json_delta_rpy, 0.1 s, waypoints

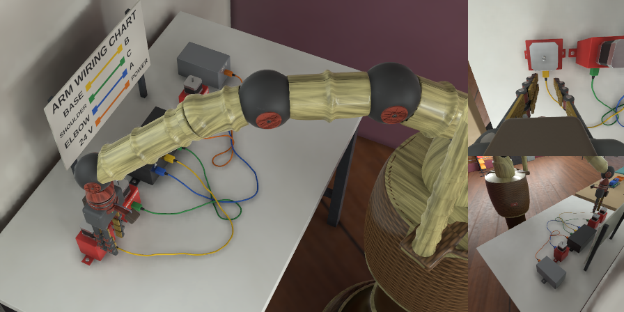R 533 618 901, 0 0 -100, 38 -92 0, 36. Base. Camera -297 932 2338, 46 -39 -80, -66 -75 -1

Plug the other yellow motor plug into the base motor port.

{"arm": {"position": {"x": -51.2, "y": -21.6, "z": 78.8}, "rotation": {"roll": -0.2, "pitch": 0.1, "yaw": 0.9}}, "base": {"forward": 0.7, "left": 0.7, "turn_left": 0.0}}
